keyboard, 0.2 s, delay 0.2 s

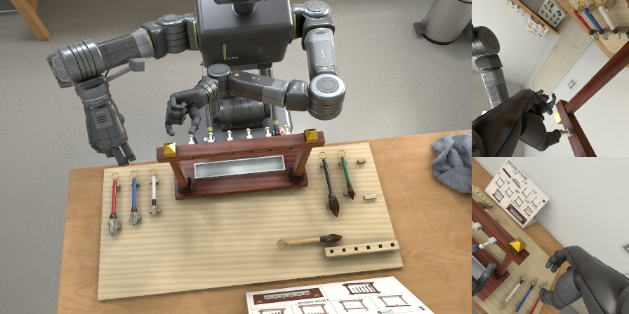R -270 766 371, 0 100 0, 28 0 -96, 40, tips 15 19 124, 24 75 125, 6 74 125, -10 40 66, -21 39 59. L -149 807 434, 8 -34 -94, 100 2 8, 20, tips 15 -23 124, 15 -71 126, 7 -44 74, -10 -40 66, -22 -40 59. Base. Camera 1090, -1 91 41, 100 2 0

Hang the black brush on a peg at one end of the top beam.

L> a1 f1 w9 x1
